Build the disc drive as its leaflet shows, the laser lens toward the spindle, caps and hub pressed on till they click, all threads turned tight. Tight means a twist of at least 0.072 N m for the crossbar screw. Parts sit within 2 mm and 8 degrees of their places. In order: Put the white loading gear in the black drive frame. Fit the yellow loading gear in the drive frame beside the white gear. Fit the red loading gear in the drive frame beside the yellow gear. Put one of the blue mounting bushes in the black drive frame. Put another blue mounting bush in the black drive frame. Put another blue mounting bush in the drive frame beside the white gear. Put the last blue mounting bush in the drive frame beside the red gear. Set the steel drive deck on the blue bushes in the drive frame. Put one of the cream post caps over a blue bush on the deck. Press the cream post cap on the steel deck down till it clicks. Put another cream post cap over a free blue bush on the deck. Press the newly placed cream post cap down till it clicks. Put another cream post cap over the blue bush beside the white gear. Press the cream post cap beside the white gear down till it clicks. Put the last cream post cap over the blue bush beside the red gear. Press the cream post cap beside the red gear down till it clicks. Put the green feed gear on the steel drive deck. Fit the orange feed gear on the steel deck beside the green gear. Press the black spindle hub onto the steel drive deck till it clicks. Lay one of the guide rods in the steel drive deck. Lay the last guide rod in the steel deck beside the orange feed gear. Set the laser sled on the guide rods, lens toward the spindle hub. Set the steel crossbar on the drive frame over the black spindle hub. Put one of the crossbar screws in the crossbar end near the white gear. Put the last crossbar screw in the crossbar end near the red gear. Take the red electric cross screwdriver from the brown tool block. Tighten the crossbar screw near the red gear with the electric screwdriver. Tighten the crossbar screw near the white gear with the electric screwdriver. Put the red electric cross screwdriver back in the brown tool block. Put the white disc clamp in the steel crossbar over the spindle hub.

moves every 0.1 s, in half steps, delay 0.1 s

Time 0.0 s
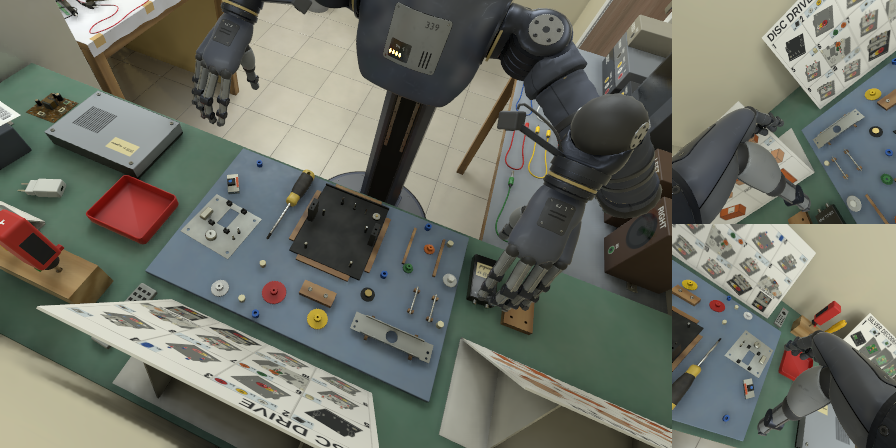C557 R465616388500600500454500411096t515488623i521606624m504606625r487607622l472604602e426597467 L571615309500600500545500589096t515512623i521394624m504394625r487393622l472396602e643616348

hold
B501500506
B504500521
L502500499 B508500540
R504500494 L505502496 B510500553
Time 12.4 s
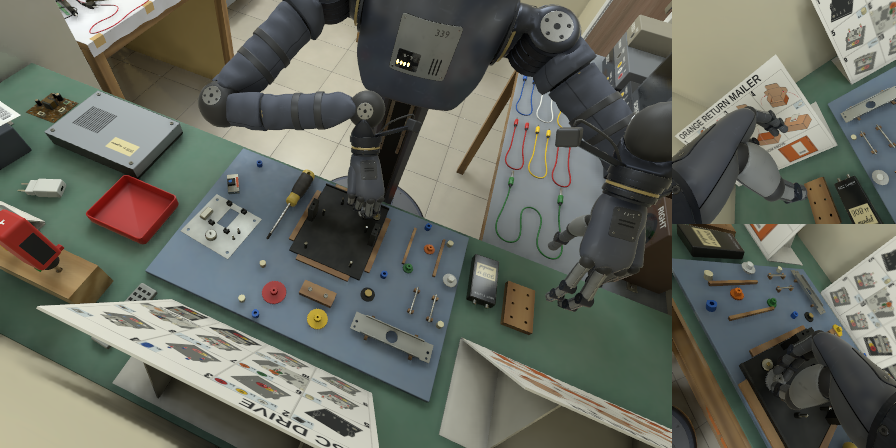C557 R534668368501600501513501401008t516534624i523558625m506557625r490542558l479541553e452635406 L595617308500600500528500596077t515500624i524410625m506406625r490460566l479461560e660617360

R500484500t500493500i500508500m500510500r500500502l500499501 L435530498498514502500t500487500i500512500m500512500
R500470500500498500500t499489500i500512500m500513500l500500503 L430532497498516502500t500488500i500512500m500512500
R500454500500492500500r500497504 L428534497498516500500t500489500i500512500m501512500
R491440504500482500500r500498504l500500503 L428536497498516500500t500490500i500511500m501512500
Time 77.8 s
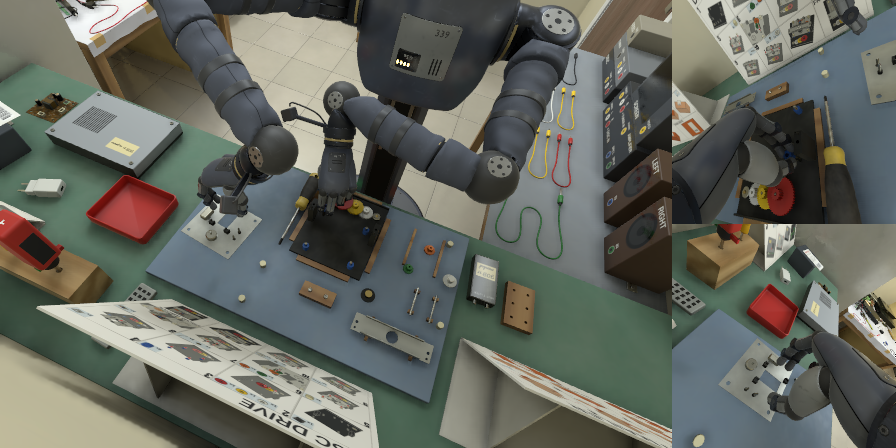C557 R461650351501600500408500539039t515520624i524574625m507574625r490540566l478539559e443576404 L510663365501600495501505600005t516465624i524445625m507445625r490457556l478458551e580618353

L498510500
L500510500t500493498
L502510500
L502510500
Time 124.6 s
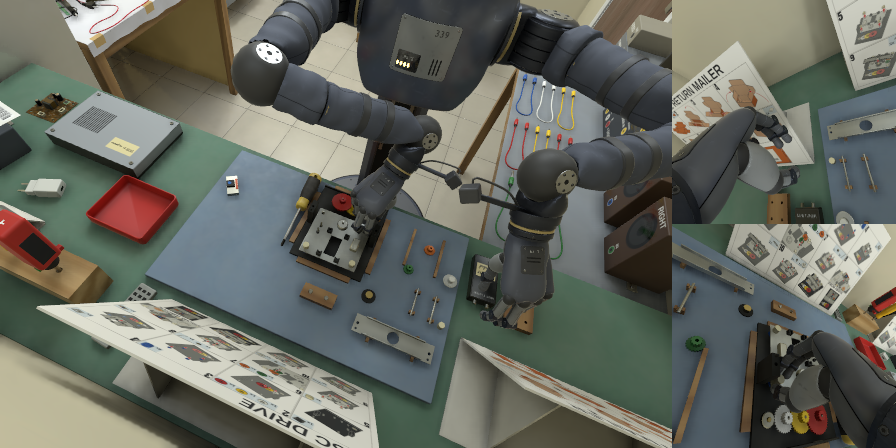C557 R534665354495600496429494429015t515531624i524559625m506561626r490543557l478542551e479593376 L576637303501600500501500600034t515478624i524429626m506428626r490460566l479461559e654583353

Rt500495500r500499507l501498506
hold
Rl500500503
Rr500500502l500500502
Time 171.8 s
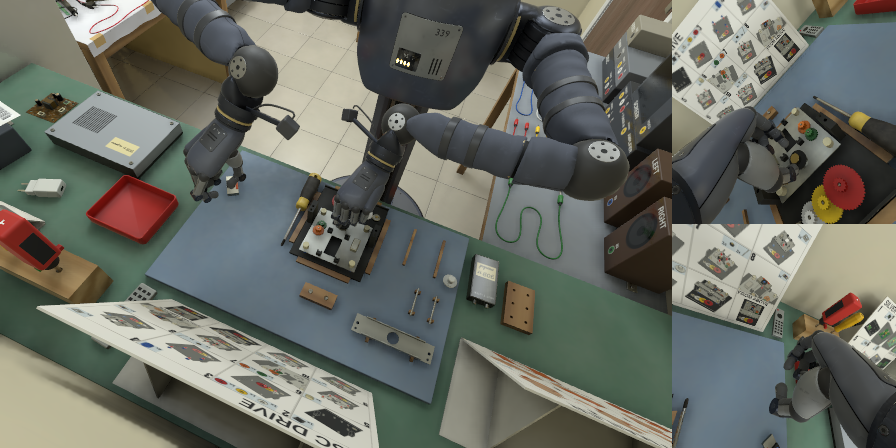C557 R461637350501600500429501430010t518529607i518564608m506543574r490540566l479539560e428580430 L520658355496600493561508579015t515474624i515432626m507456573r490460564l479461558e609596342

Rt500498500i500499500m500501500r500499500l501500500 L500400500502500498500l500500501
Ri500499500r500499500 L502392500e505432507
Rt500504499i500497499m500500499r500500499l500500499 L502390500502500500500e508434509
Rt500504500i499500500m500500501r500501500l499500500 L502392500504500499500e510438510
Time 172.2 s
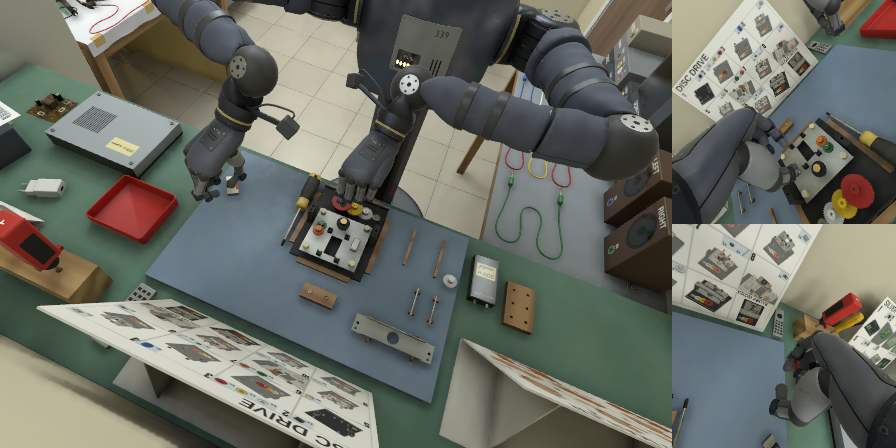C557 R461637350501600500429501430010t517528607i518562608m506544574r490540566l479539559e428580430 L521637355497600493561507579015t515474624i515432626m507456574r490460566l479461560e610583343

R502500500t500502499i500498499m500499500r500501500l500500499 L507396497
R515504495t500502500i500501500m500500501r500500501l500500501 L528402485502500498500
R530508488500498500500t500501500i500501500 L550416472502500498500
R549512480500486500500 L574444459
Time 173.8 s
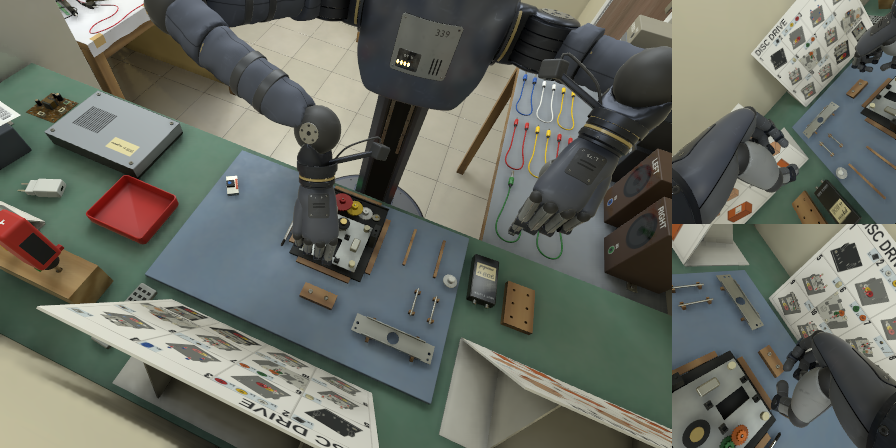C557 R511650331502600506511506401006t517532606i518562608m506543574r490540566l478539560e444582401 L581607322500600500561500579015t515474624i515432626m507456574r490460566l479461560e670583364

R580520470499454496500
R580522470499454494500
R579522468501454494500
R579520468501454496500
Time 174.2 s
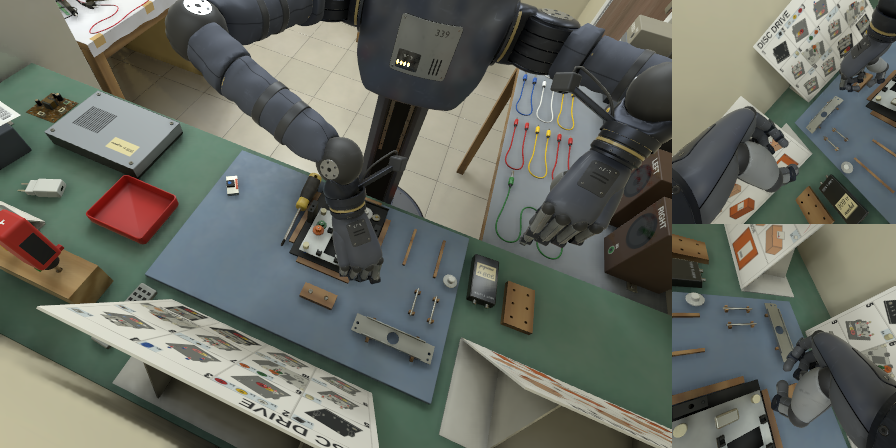C557 R528654324502600507545506411006t517532606i518562608m506543574r490540566l478539560e454588390 L585609320500600500561500579015t515474624i515432626m507456574r490460566l479461560e672585366

R580520470499454496500e563538457
R580522470499454494500e568546463
R580522470499452494500e580552462
R578524469499452494500e588554469
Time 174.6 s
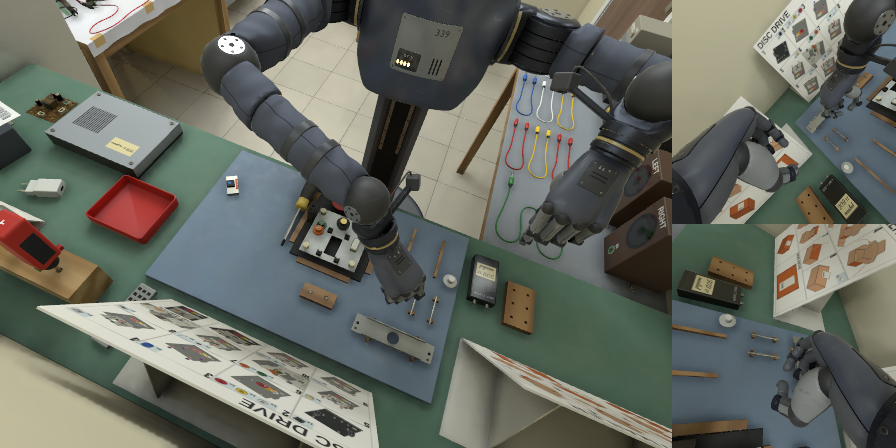C557 R546659317503600509573504431006t517532606i518562608m506543574r490540566l478539560e468596381 L585609320500600500561500579015t515474624i515432626m507456574r490460566l479461560e672584366

R576526469499456494500
R566534475499466496500
R555540479500478498500
R530538488
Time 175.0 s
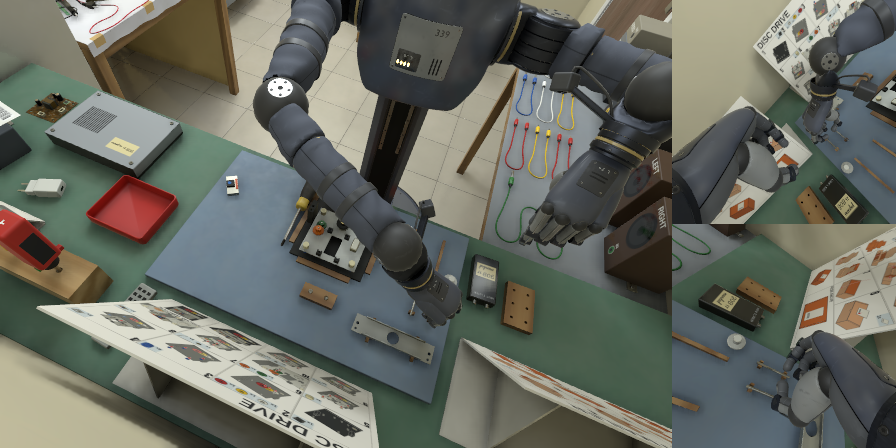C557 R563665310504599511591501458006t517532606i518562608m506543574r490540566l478539560e489608375 L585609320500600500561500579015t515474624i515432626m507456574r490460566l479461560e672584366

R511534496498498500500
R499520496
hold
R498500500
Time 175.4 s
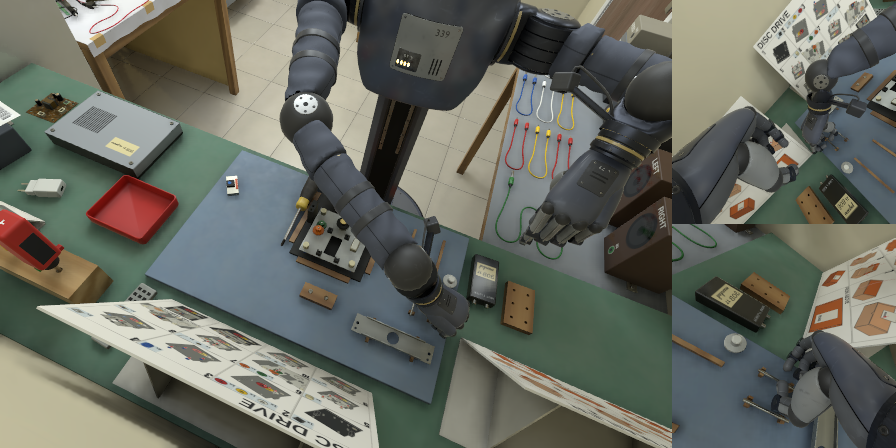C557 R567672309504599511592501462006t517532606i518562608m506543574r490540566l478539560e498612374 L585609320500600500561500579015t515474624i515432626m507456574r490460566l479461560e672584366

hold
L500500500
hold
R498506498500500498500
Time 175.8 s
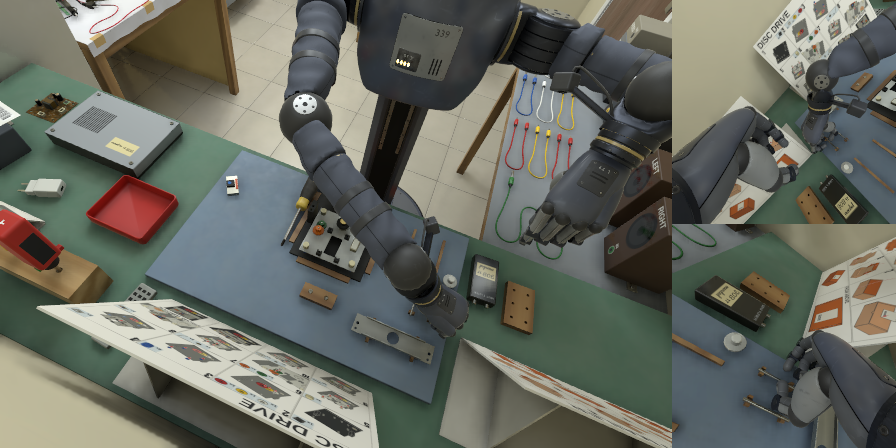C557 R567672309504599511592501462006t517532606i518562608m506543574r490540566l478539560e497612374 L585609320500600500561500579015t515474624i515432626m507456574r490460566l479461560e672584366

R498512498
R498512498
hold
R500502500
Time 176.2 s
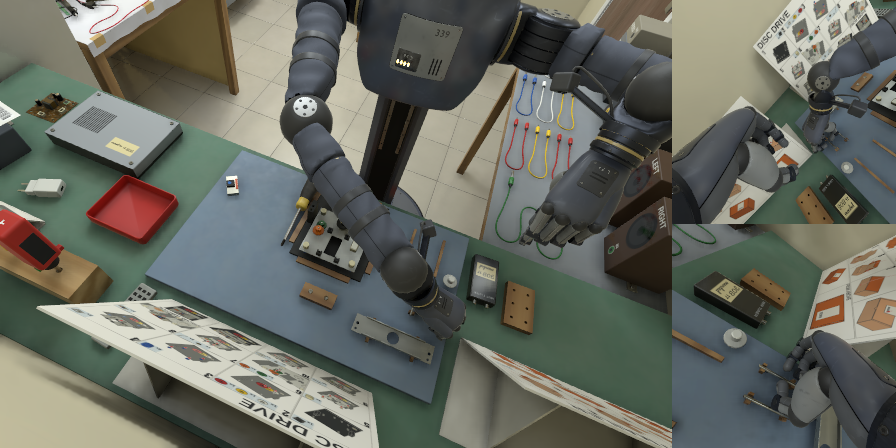C557 R566674308505599511592500462006t517532606i518562608m506543574r490540566l478539560e497614375 L585609320500600500561500579015t515474624i515432626m507456574r490460566l479461560e672585366

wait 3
Rt500505500i500495500
hold
hold
Ri501495500
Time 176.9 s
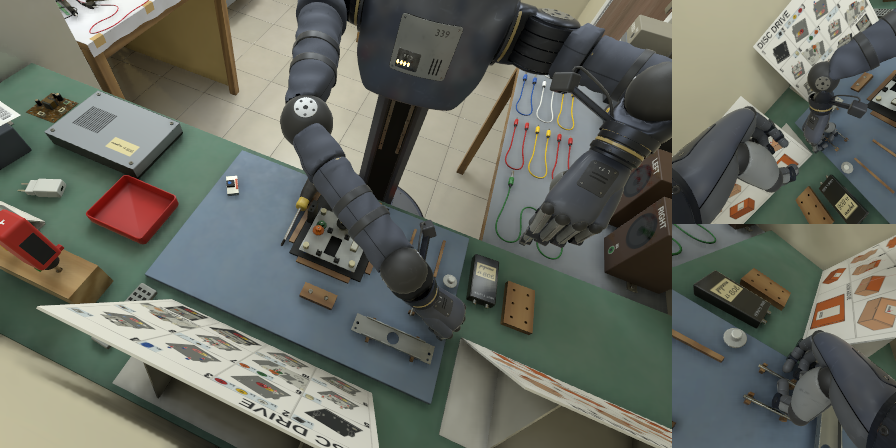C557 R566674308505599511592500462000t517536606i518559608m506543574r490540566l478539560e498614375 L585609320500600500561500579015t515474624i515432626m507456574r490460566l479461560e672585366

Ri501495500
Rt500497500i501495500
Rt500498500i500499500
Rt500502499i500497499m500500499r500500498l501500499
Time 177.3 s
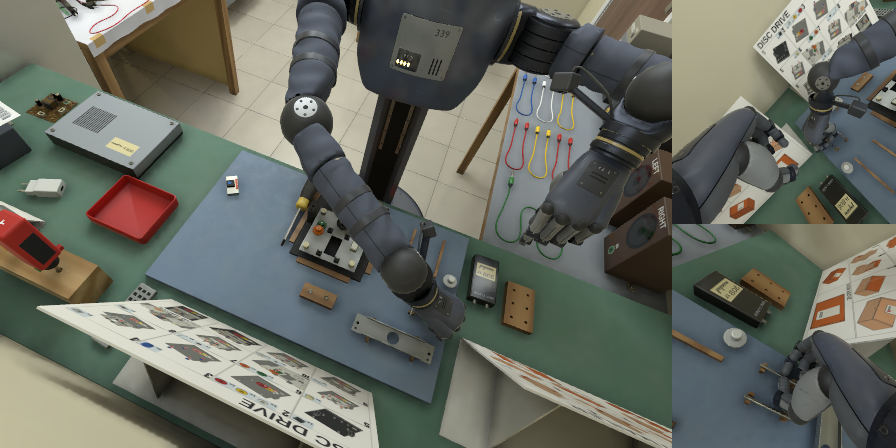C557 R566674308505599511592500462000t517537606i519553608m506543574r490540566l478539560e498614375 L585609320500600500561500579015t515474624i515432626m507456574r490460566l479461560e672585366

Rt501505498i501496498m500500497r500500497l501500497
Rt500503500i500498500m500500501r499500500l501500500
Rt500500501m500500501r500500501l500500501
Rt500502499i500497498m500500499r500501500l500501500
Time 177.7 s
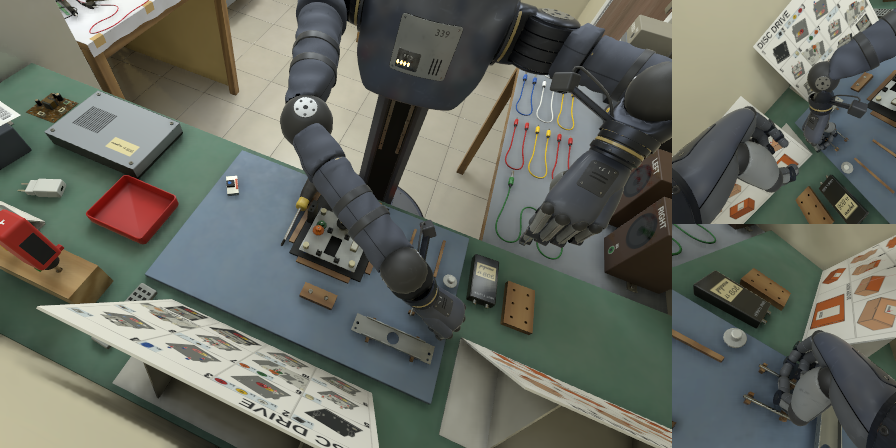C557 R566674308505599511592500462000t518538606i520552608m506543572r490540564l479539558e498614375 L585609320500600500561500579015t515474624i515432626m507456574r490460566l479461560e672585366

Rm500500497r500500497l500500497
Rt501504498i501496498m500500497r500500497
Ri501496498m500500497r500500497l500500498
Rm500500497r500500497l501501498
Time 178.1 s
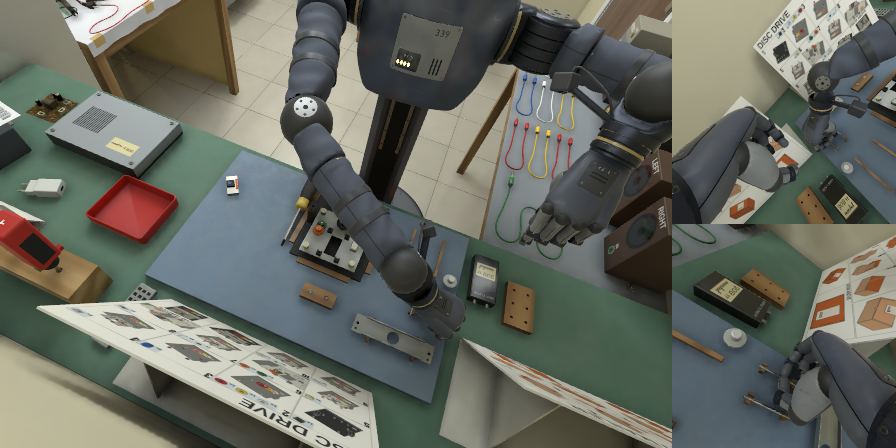C557 R566674308505599511592500462000t518537606i519551608m506543571r490540563l479539557e498614375 L585609320500600500561500579015t515474624i515432626m507456574r490460566l479461560e672585366

Rt500505498m500500497l501501498
Rm500500497r500500497l501501498
hold
R500498500m500500497r500501497l500500498
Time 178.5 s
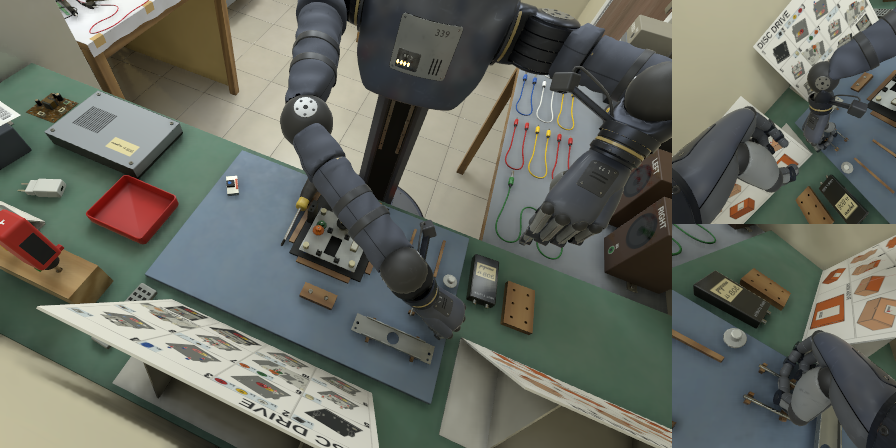C557 R566674308505599511592500462000t518538606i520551608m506543567r490540560l479540554e498614375 L585609320500600500561500579015t515474624i515432626m507456574r490460566l479461560e672585366

R500496500
R500492500m500501497l500500498
R500490500
R498476502i501495497r499501499l500501499
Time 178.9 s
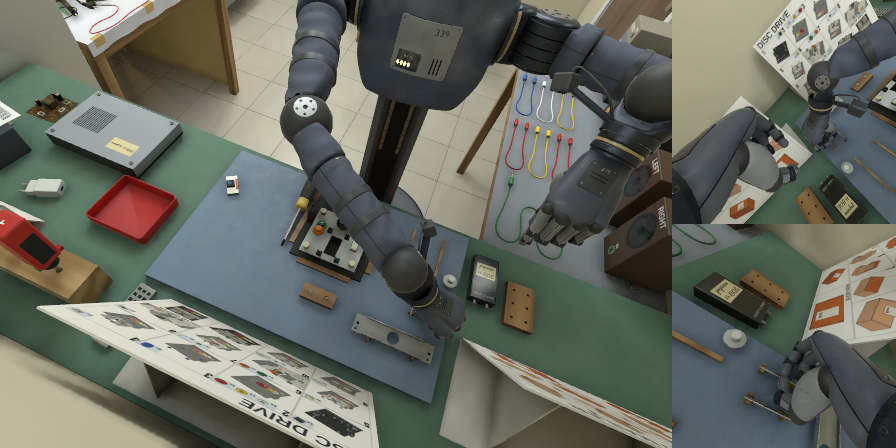C557 R566674308505599511592500462000t517538606i520551608m506544564r490541557l479541552e497614374 L585609320500600500561500579015t515474624i515432626m507456574r490460566l479461560e672585366

R496454503e483470495
R480444512e455462500
R451448532r500502499e418468510
R427464546e398478520
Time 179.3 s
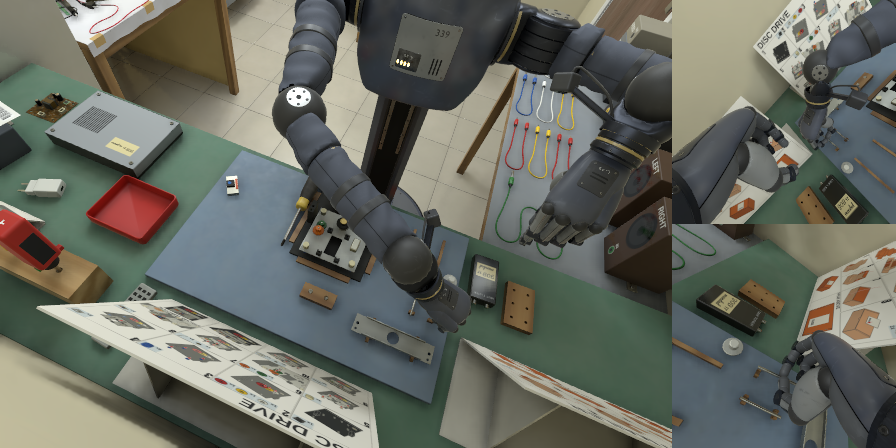C557 R565665309505599510592500462000t517538606i520551608m506544563r490542556l478542551e492608374 L585609320500600500561500579015t515474624i515432626m507456574r490460566l479461560e672584366

R414480553e394488530
R413492555e394492543
R413498555e405494545
R413502557e412496549
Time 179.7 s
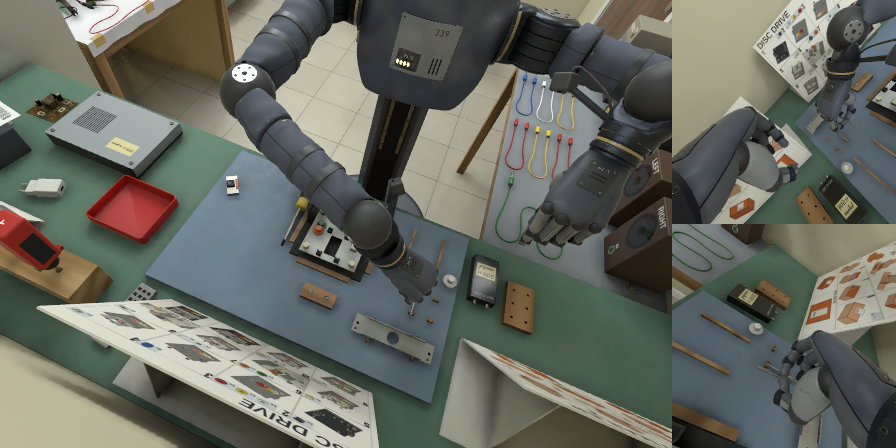C557 R548660320505599510592500461000t517538606i520551608m506544563r490543556l478542551e469604381 L584609320500600500561500579015t515474624i515432626m507456574r490460566l479461560e672584366

R413502557e415498557
R415506555e424502559
R418512550e436504557
R436522539
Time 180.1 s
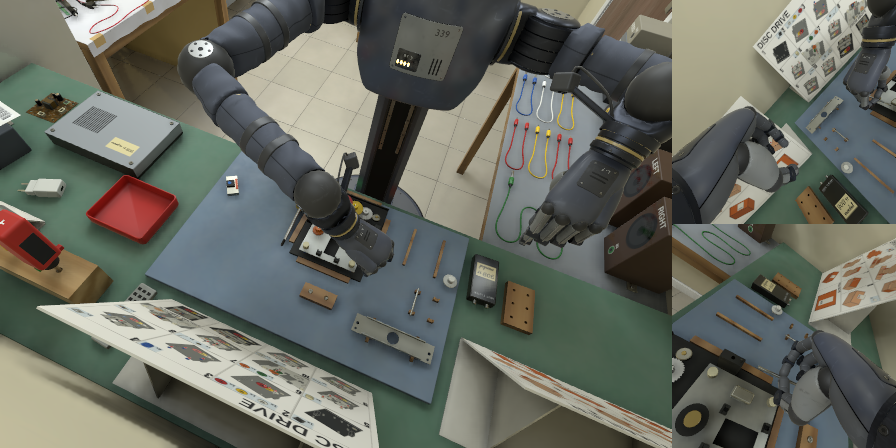C557 R529660333505599510592499461000t517538606i520551608m506544563r490543556l478542551e451604393 L585609320500600500561500579015t515474624i515432626m507456574r490460566l479461560e672584366

R464532523
R486530511
R496514503
hold
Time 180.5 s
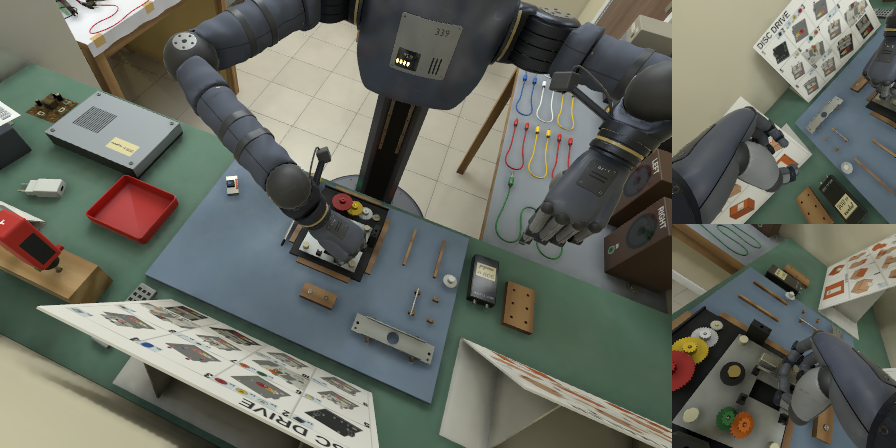C557 R520666339505599510592500462000t517538606i520551608m506544563r490543556l478542551e444607401 L584609320500600500561500579015t515474624i515432626m507456574r490460566l479461560e672584366

hold
R500502498496502503500
R499502496493506503500
R499502496490508502500
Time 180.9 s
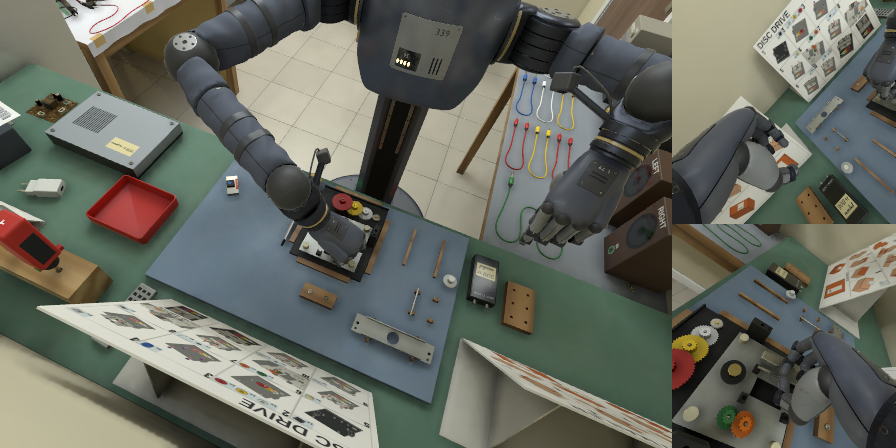C557 R520667339504599510592500461000t517538606i520551608m506544563r490543556l478542551e444607401 L585609320500600500561500579015t515474624i515432626m507456574r490460566l479461560e672584366

R500502498490506502500
R500506500494504501500
R500508500t502504498
R501508504
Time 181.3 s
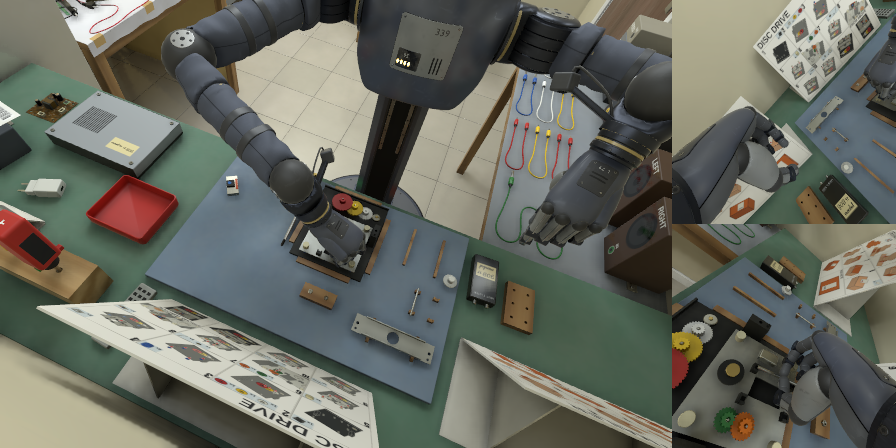C557 R519667338503600503590499457000t517538606i520551608m506544563r490543556l478542551e443606402 L585609320500600500561500579015t515474624i515432626m507456574r490460566l479461560e672584366

R503504506
R501504506504502499500
R500504502509504496500
R502504500511498496500
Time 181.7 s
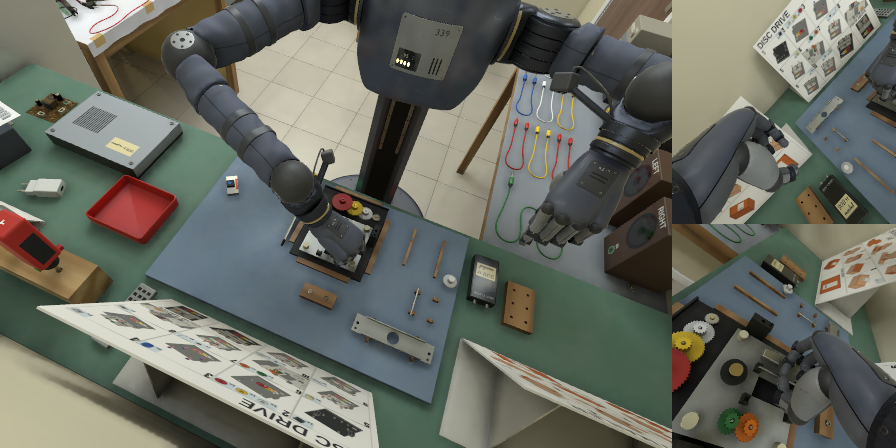C557 R520669339503600504590499456000t519538606i520551608m506544563r490543556l478542551e443607402 L585609320500600500561500579015t515474624i515432626m507456574r490460566l479461560e672584366

R502506498511492496500
R502504498509496496500
R498502498506502499500
hold
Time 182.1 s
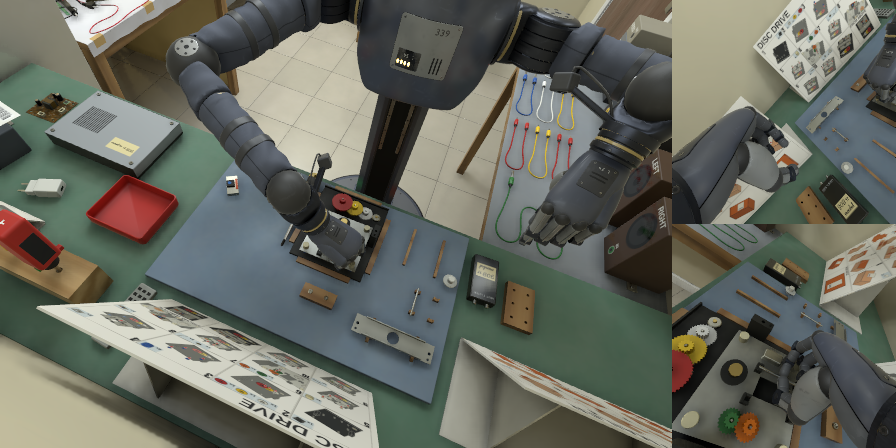C557 R520669339506599513591500458000t519537606i520551608m506544563r490543556l478542551e444609401 L585609320500600500561500579015t515474624i515432626m507456574r490460566l479461560e672584366

hold
hold
hold
hold
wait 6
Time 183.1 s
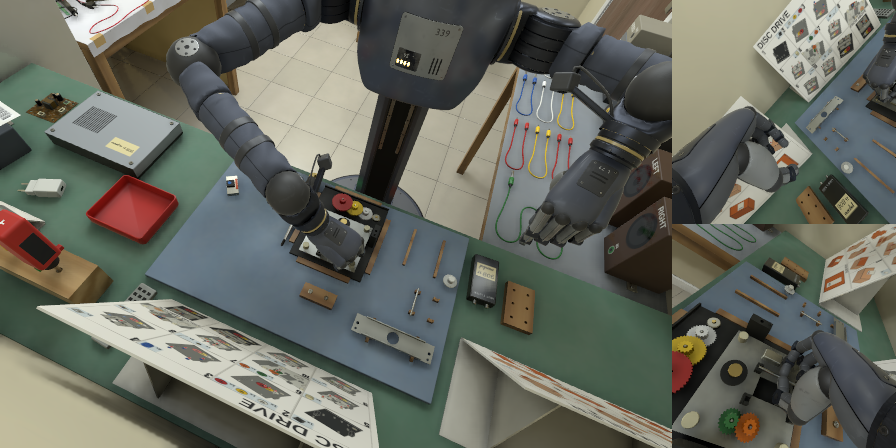C557 R520669339506599513590500457000t519537606i520551608m506544563r490543556l478542551e445609401 L585609320500600500561500579015t515474624i515432626m507456574r490460566l479461560e672584366

hold
hold
hold
hold
hold
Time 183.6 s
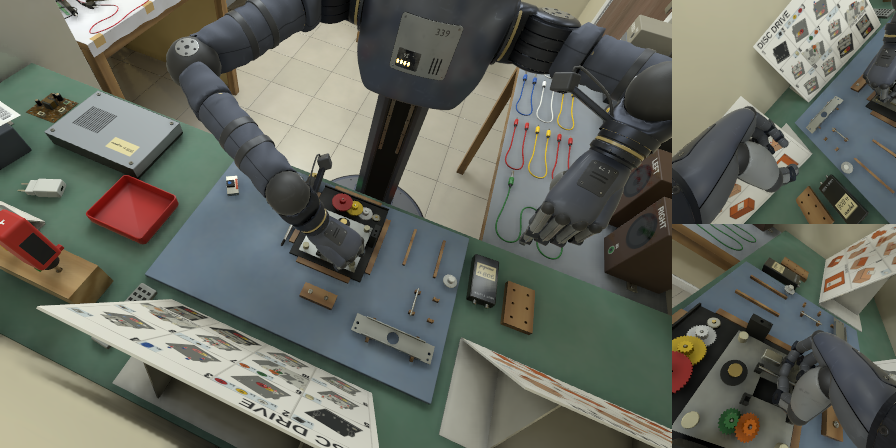C557 R520669339506599513590500457000t519537606i520551608m506544563r490543556l478542551e445609401 L585609320500600500561500579015t515474624i515432626m507456574r490460566l479461560e672584366

hold
hold
hold
hold
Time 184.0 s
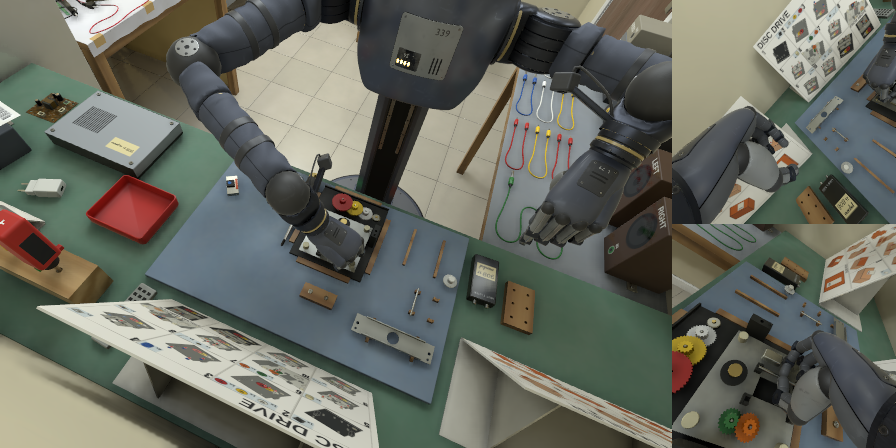C557 R520669339506599513590500457000t519537606i520551608m506544563r490543556l478542551e445609401 L585609320500600500561500579015t515474624i515432626m507456574r490460566l479461560e672584366

hold
hold
hold
hold
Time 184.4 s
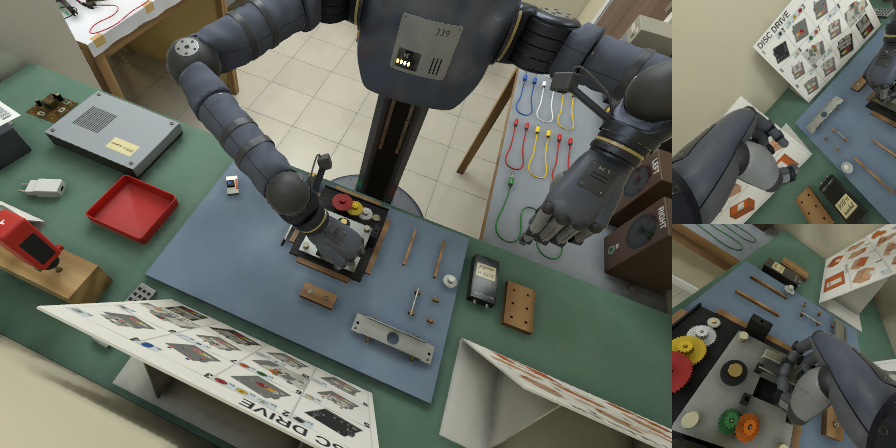C557 R520669339506599513590500457000t519537606i520551608m506544563r490543556l478542551e445609401 L585609320500600500561500579015t515474624i515432626m507456574r490460566l479461560e672584366

hold
hold
hold
hold
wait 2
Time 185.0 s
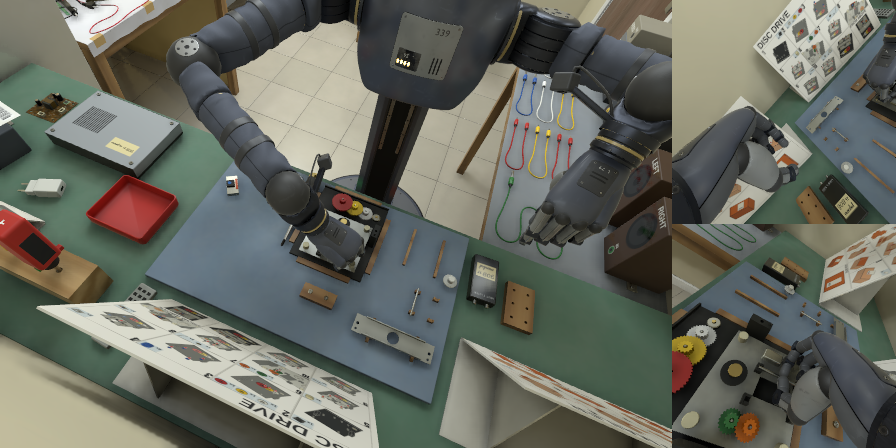C557 R520669339506599513590500457000t519537606i520551608m506544563r490543556l478542551e445609401 L585609320500600500561500579015t515474624i515432626m507456574r490460566l479461560e672584366

hold
hold
hold
hold
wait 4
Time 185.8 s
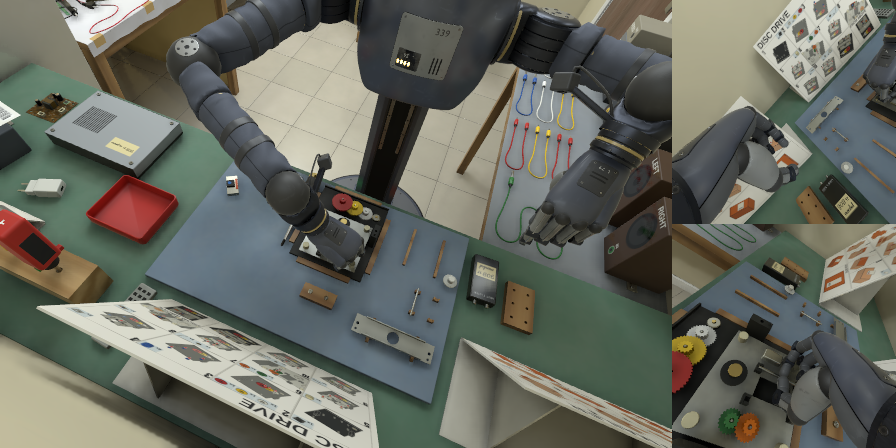C557 R520669339506599513590500457000t519537606i520551608m506544563r490543556l478542551e445609401 L585609320500600500561500579015t515474624i515432626m507456574r490460566l479461560e672584366

hold
hold
hold
hold
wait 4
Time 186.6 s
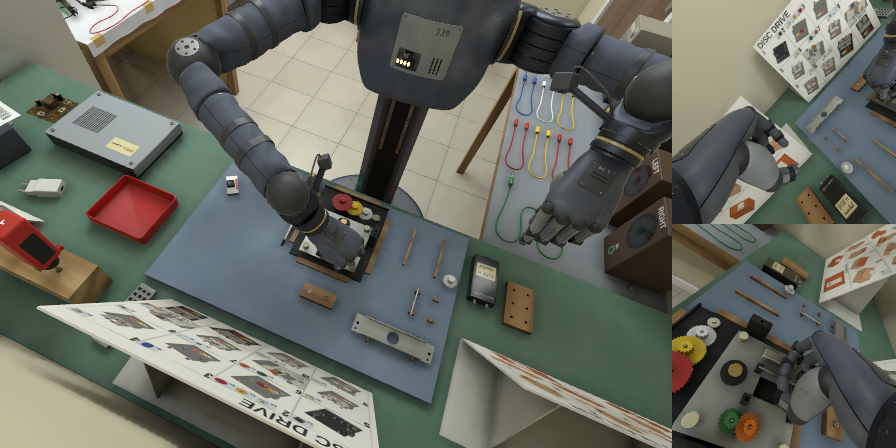C557 R520669339506599513590500457000t519537606i520551608m506544563r490543556l478542551e445609401 L585609320500600500561500579015t515474624i515432626m507456574r490460566l479461560e672584366

hold
hold
hold
hold
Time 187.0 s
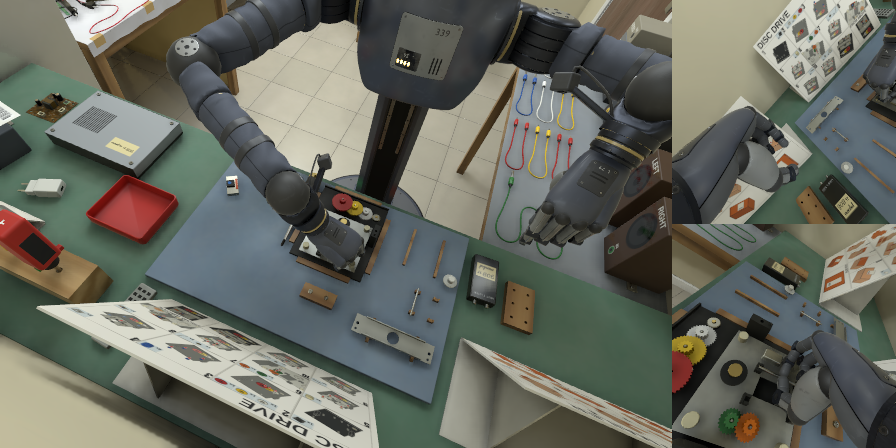C557 R520669339506599513590500457000t519537606i520551608m506544563r490543556l478542551e445609401 L585609320500600500561500579015t515474624i515432626m507456574r490460566l479461560e672584366

hold
hold
hold
hold
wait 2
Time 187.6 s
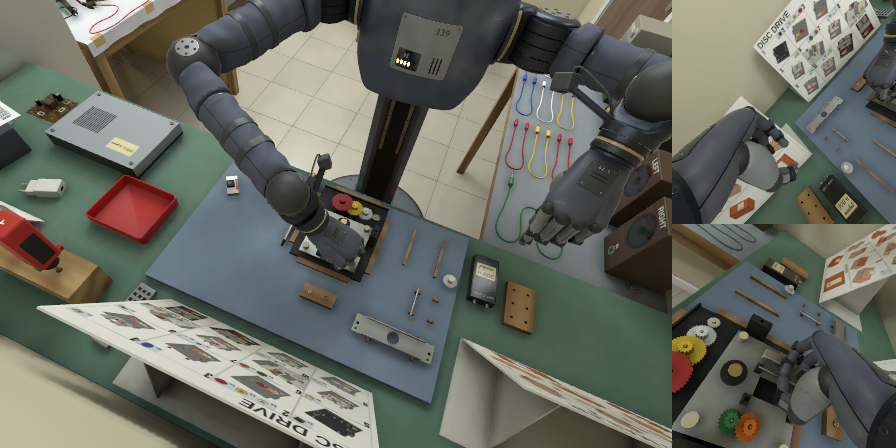C557 R520669339506599513590500457000t519537606i520551608m506544563r490543556l478542551e445609401 L585609320500600500561500579015t515474624i515432626m507456574r490460566l479461560e672584366

hold
hold
hold
hold
hold
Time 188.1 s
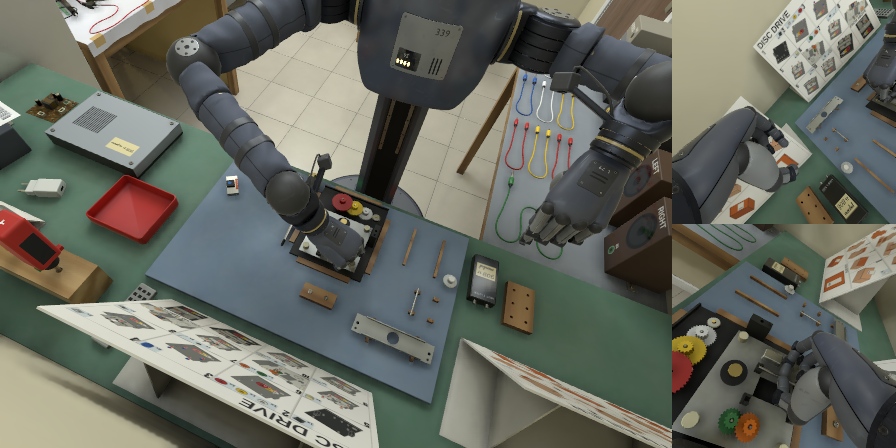C557 R520669339506599513590500457000t519537606i520551608m506544563r490543556l478542551e445609401 L585609320500600500561500579015t515474624i515432626m507456574r490460566l479461560e672584366

hold
Rt500504498i500497498
Rt500501499i500499499
Rt500499500i500501500
Rt500497500i500502500
Rt500496500i500504500
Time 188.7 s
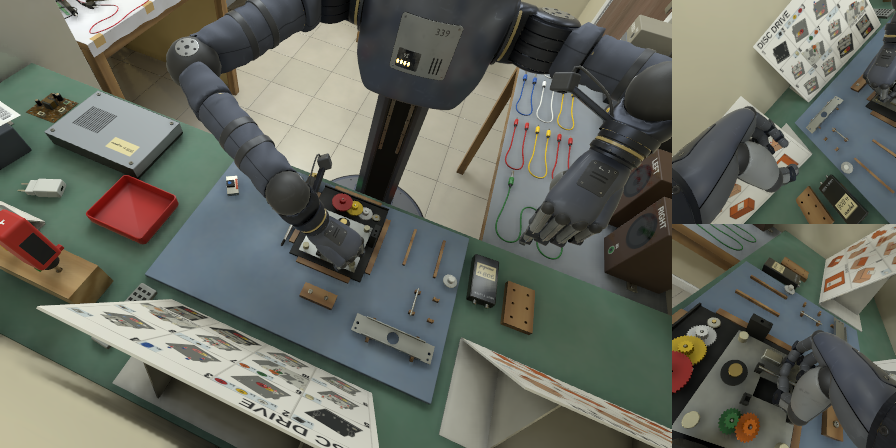C557 R520670339506599513590500457000t519537606i520551607m506544563r490543556l478542551e445609401 L585609320500600500561500579015t515474624i515432626m507456574r490460566l479461560e672584366

Rt500495500i500505500
Rt500495500i499509500m500499505r500498503l500499501
Rt499498501i498508501m500500506r500496505l501498505
Rm500500506r500499505l500499504
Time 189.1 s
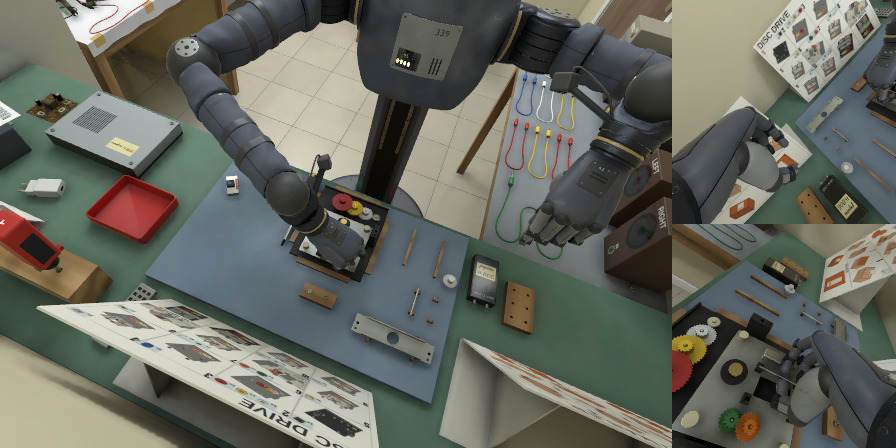C557 R520670339506599513590500457004t519532606i520557607m506544564r490543556l478541551e445609401 L585609320500600500561500579015t515474624i515432626m507456574r490460566l479461560e672584366

Rm500500506r500499503l500499503
R500498500i499500500m500499505r500500502l500500502
R500488500r500500502
R504476499m500500502r500500502l501500502
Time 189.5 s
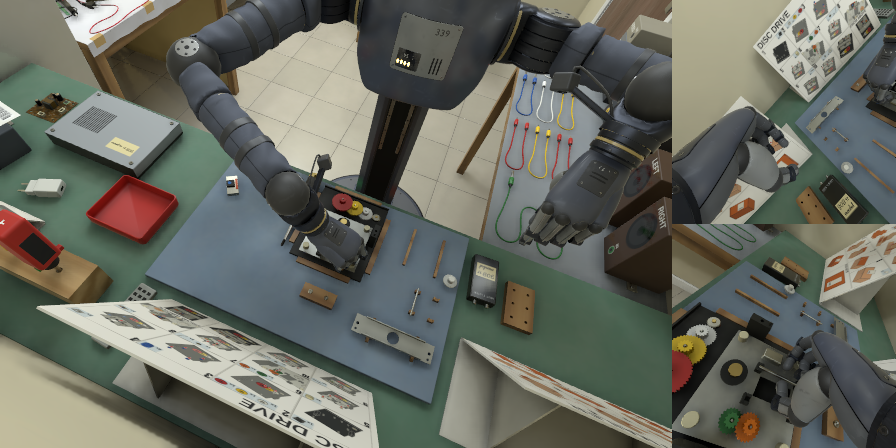C557 R520670339506599513590500457007t518532607i518563608m506543572r490540562l478540556e445609401 L585609320500600500561500579015t515474624i515432626m507456574r490460566l479461560e672584366

R515470491r500500502e508480486
R531470480r500500502l500500502e521482474
R554478463498498500500r500500502e541488458
R572488450r500500502
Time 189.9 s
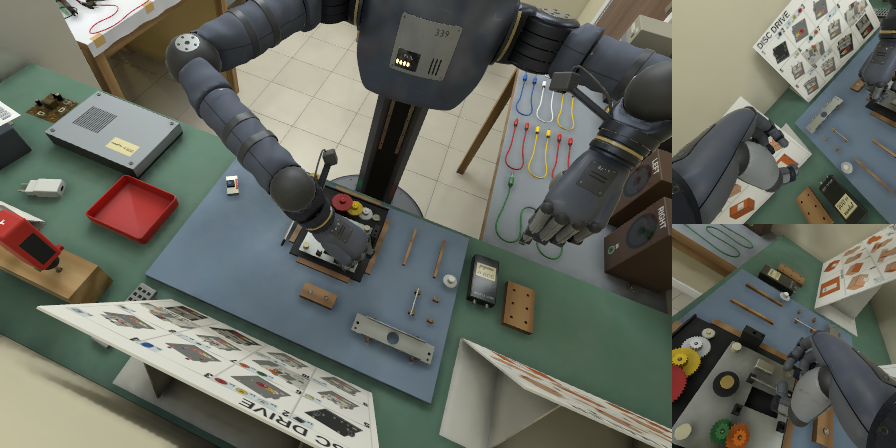C557 R523664337506599513590500457007t518532607i518563608m506543574r490540564l479540558e446606398 L584609321500600500561500579015t515474624i515432626m507456574r490460566l479461560e672584366

R581498444498496500500
R583498443496496501500l501499501
R583502445e586502449
R581506446496498501500e593500452
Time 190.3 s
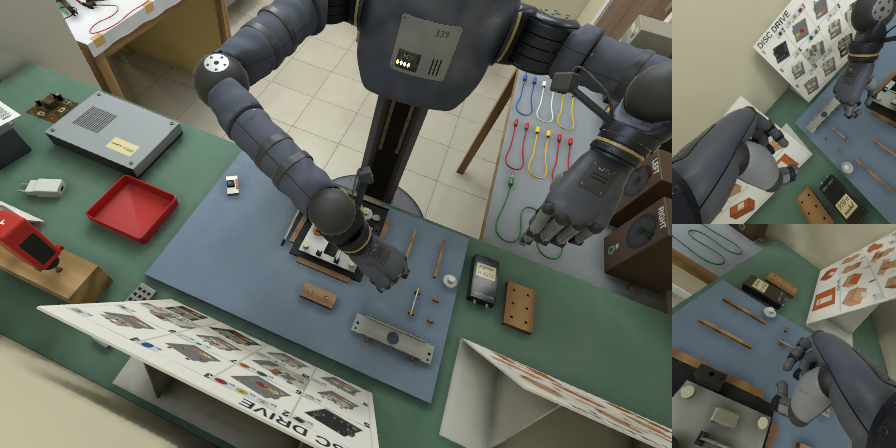C557 R540662325505599512592500460007t518532607i518563608m506543574r490540566l478539559e462606385 L585609320500600500561500579015t515474624i515432626m507456574r490460566l479461560e672585366

R574518449496496501500
R563532457
R538542474498498500500
R512540490
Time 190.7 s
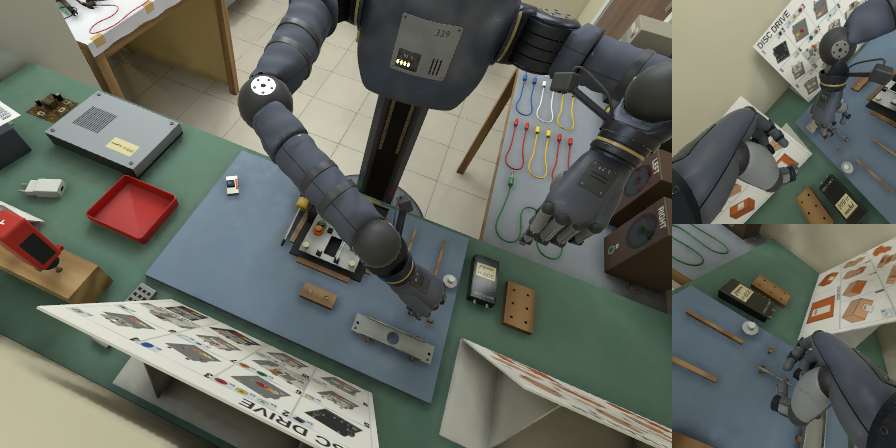C557 R556666314505599511592500462007t518532607i518563608m506543574r490540566l479539560e482609377 L585609320500600500561500579015t515474624i515432626m507456574r490460566l479461560e672584366

R500524498498500500500
R498508500
hold
hold
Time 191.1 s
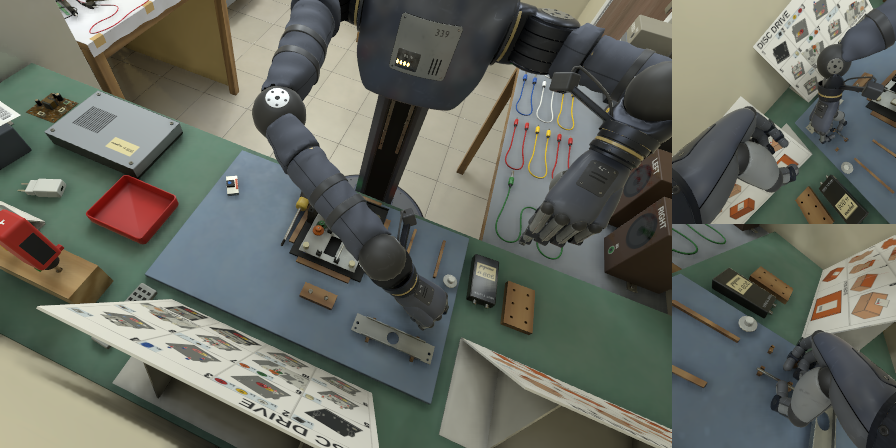C557 R557672312504599510593500462007t518532607i518563608m506543574r490540566l479539560e486612376 L584609320500600500561500579015t515474624i515432626m507456574r490460566l479461560e672584366

R498506500
R498512500500502500500
R498512500
R500506500
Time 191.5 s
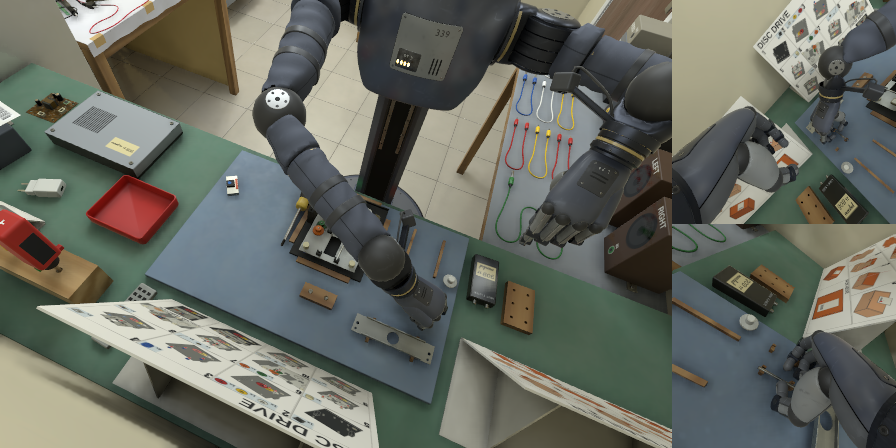C557 R557673312504599510592500462007t518532607i518563608m506543574r490540566l479539560e485613376 L585609320500600500561500579015t515474624i515432626m507456574r490460566l479461560e672584366

hold
hold
hold
Rt500505500i501495500
hold
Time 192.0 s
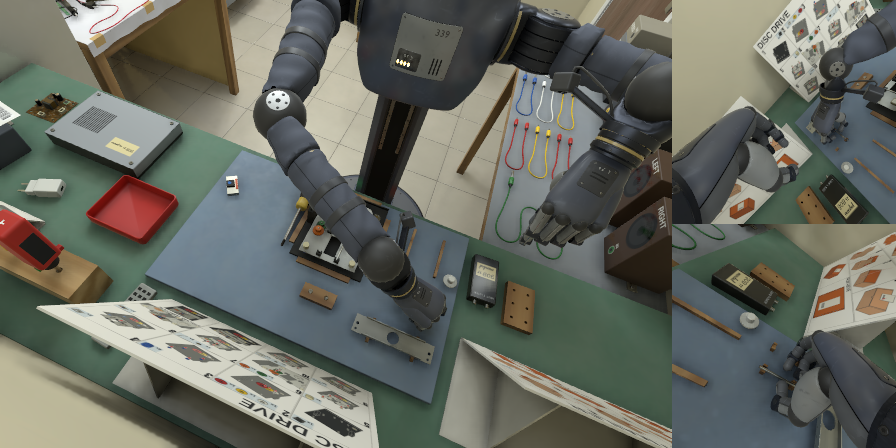C557 R557674312504599510592500462007t518532607i518563608m506543574r490540566l479539560e486613377 L585609320500600500561500579015t515474624i515432626m507456574r490460566l479461560e672584366

Ri501494500
Ri500494500
Ri500495500
Rt500501499i501495499
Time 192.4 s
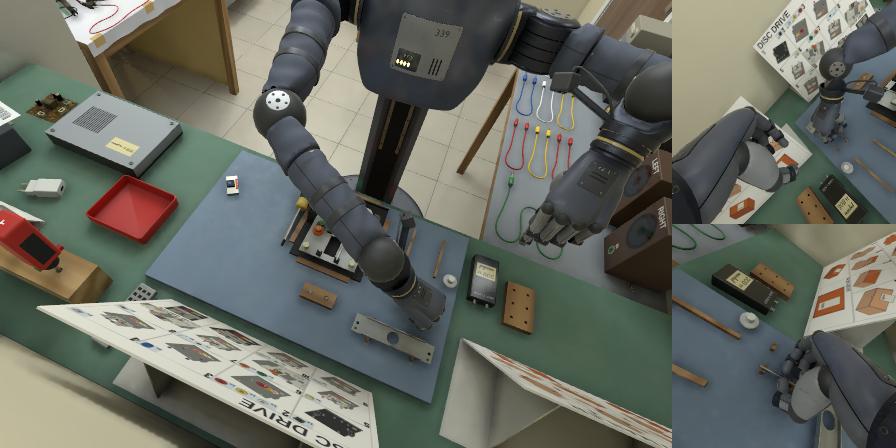C557 R557674312504599510592500462000t518537607i519556608m506543574r490540566l479539560e486613377 L585609320500600500561500579015t515474624i515432626m507456574r490460566l479461560e672584366

Rt500502500
Rt500503500
Rt500499500
Rt500502498i500497498m500500499r500500499l500500499
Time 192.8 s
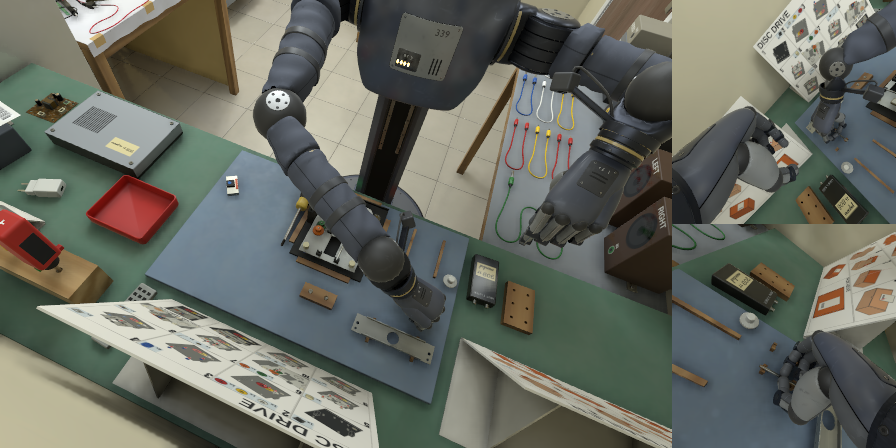C557 R557674312504599510592500462000t518538607i520552608m506543574r490540566l479539560e486613376 L585609320500600500561500579015t515474624i515432626m507456574r490460566l479461560e672584366

Rt500503498i500496498m500500497r500500497l500500497
Rt501504498i501496498l501500497
Rt501504498i501495498m500500497r500500497
Rt501505498m500500497r500500497l501501497
